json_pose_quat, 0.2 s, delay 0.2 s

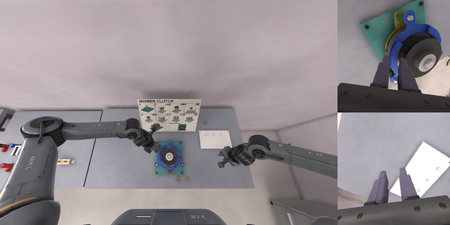R 239 -334 157, -1 0 -100, 77 63 0, 25. L 284 71 138, -18 -32 -93, -47 -81 37, 20. Base. Head 0 67. Camera 218 0 902, 39 0 -92, 0 -100 0
{"right": {"position": [0.239, -0.334, 0.157], "rotation": [0.003, -0.428, -0.904, -0.001], "gripper": 0.025}, "left": {"position": [0.284, 0.071, 0.138], "rotation": [0.181, 0.949, -0.255, -0.049], "gripper": 0.020}, "base": [0.000, 0.000, 0.000], "head": [-0.001, 1.169]}

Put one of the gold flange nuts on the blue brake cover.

{"right": {"position": [0.222, -0.310, 0.147], "rotation": [-0.001, -0.471, -0.882, -0.002], "gripper": 0.032}, "left": {"position": [0.281, 0.089, 0.145], "rotation": [0.171, 0.950, -0.255, -0.047]}}
